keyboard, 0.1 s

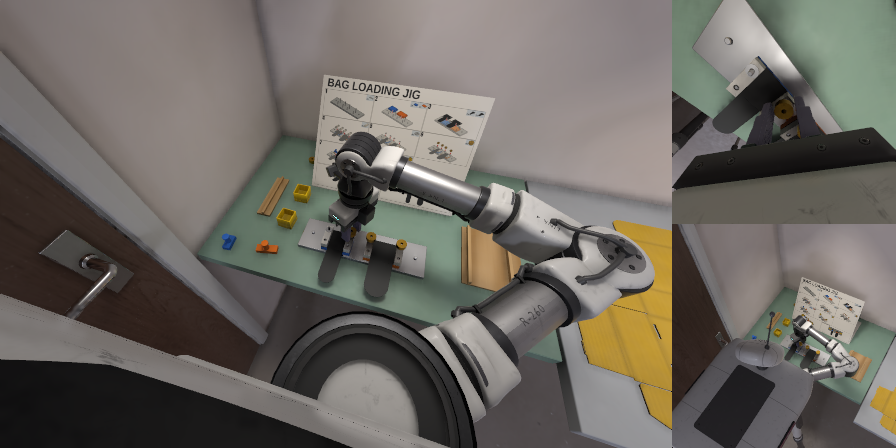R 38 498 344, 0 100 -1, 69 1 72, 30. Base. Camera 1374, 0 81 59, 100 0 0

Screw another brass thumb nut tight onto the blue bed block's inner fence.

> x30
